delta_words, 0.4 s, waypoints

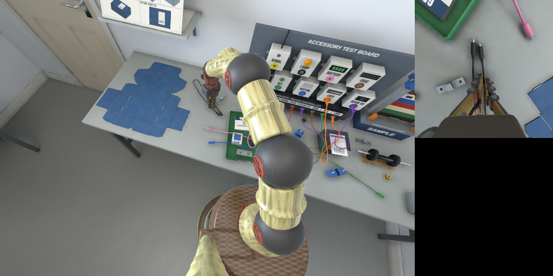R 21 890 641, -1 100 -1, -83 -1 -56, 3. Base. Camera 909, 0 90 43, 100 0 0

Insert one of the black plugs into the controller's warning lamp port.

R left 30 up 5 near 21 tipaway 0 close 3 B500500500
